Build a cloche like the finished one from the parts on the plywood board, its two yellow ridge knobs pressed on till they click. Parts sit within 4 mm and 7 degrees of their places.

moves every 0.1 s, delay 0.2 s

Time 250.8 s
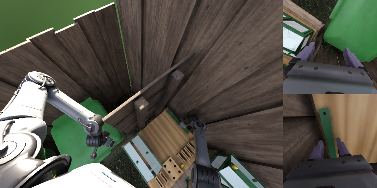C567 R591743287500600500423500436044e571640216 L447698255500600500412500547094e394602306

R500514500
R500508500
hold
R501500500
R501500500500500500460
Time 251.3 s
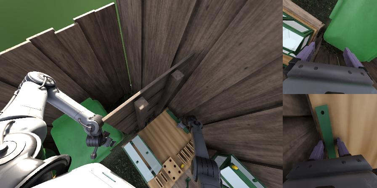C567 R591751287500600500423500436044e570636224 L447698255500600500412500547094e394602306

R500500500500500500460
R500500500500500500460
hold
R500500500500500500460
R500500500500500500472
hold
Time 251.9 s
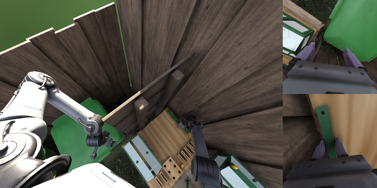C567 R591751287500600500423500436028e570635225 L447698255500600500412500547094e394602306

Re496503497
Re491506495
R499500500e489507495
Re488506496
R500498500e488506496
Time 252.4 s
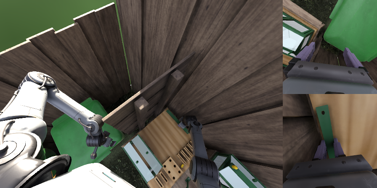C567 R591751287500600500423500436027e568637224 L447699255500600500412500547094e394602306

R499489500e489511486
R499478499e489516474
R494469494
R487463490500499500500
R479460485
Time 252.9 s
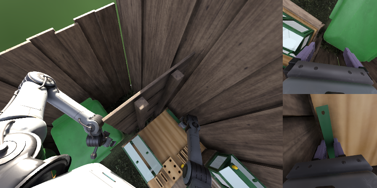C567 R591746287500600500423500436027e562642216 L447699255500600500412500547094e394602306

R474460481500498500500
R471460479
R471460479499498500500
R471460480
R471461479500498501500
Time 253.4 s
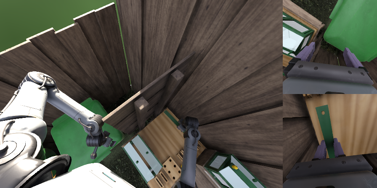C567 R580724278500600501424501435027e550650195 L447699255500600500412500547094e394602306

R471461479500498501500
R471462480499498500500
R476469484
R483478488500499500500
R491488493
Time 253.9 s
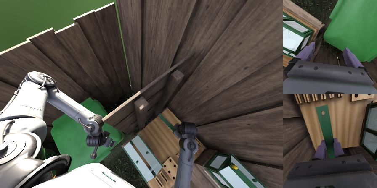C567 R564702267500600500427501432027e541651179 L447699255500600500412500547094e394602306

R497495498
hold
hold
hold
B496502499
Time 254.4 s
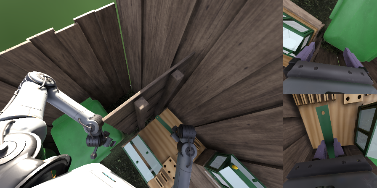C567 R560696263500600500427500431027e539651176 L447699255500600500412500547094e394602306

B487506498
R498501499 B475511496
B464515494
B455519493
B448523492
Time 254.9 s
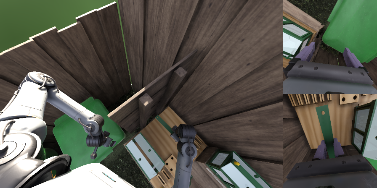C567 R552697258500600500426500432027e532651172 L440699251500600500413500549094e389602304

B444525491
B442525491
B443524491
B447523492
B453521493
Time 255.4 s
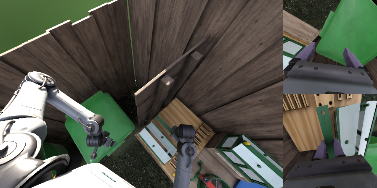C568 R552702258500600500426500432027e533656174 L440704251500600500413500549094e389607306

B461517494
B470513495
B481508497
hold
hold
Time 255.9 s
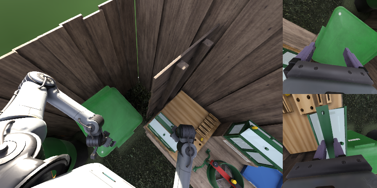C567 R555699259500600500428500431027e537653172 L443701249500600500412500547094e391604301

hold
hold
hold
hold
R500500502
